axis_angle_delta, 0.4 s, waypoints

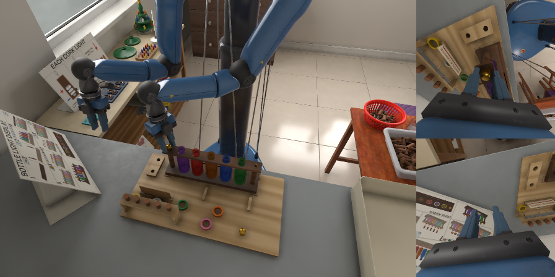R 399 -429 197, 21 1 -98, -1 100 0, 33. L 395 -162 159, 8 15 -99, -87 50 0, 29. Base. Camera 936 157 855, -65 -20 -74, -26 96 -3

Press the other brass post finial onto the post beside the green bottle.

right position: 0.0 0.0 0.0
left position: 1.4 2.2 3.7; rotation: -0.21 -0.98 -0.03 0.5; gripper: 3.6
base: 0.0 0.0 0.0
